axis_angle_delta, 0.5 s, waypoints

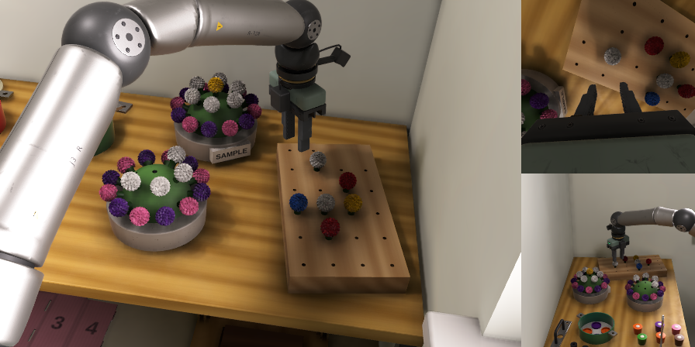R 668 -271 121, 1 -7 -100, -77 -63 4, 38. Camera -218 -307 736, 78 9 -62, 14 -99 4

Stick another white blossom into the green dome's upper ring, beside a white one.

position: 1.6 -4.1 -1.3; rotation: -0.53 -0.83 0.18 6.9
